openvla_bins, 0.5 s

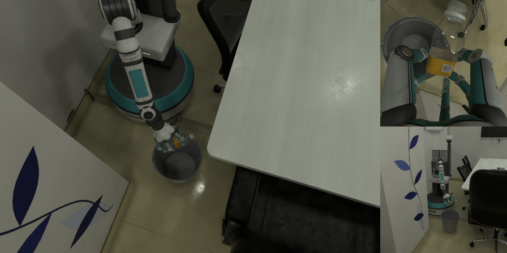R -82 94 1210, 39 65 65, -45 75 -48, 50, tips 0 -53 146, 41 -12 146, 9 13 142, -13 28 145, -46 -18 147. Camera 1600, -1 -40 -92

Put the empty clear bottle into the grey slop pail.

127 145 164 153 101 138 57 128 128 128 128 128 128 128 128 128 128 128 128 128 128 128
